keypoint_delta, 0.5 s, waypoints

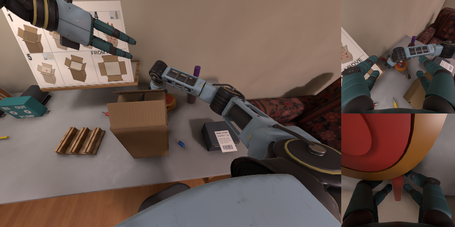R -79 479 544, -12 91 40, -96 0 -29, 23, tips 19 -20 131, 19 19 131, -19 20 131, -19 -20 131. L -149 132 362, 56 58 60, 73 0 -68, 84, tips 19 50 131, 19 -50 131, -19 -50 131, -19 50 131. Base. Head -23 52. Camera 510, 0 79 62, 100 0 0

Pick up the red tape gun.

R501500500480499495518500506t500512496i500482494m500483494r500519493 L500500500503500497497500503t500500500i500500500m500500500r500500500 B500500500
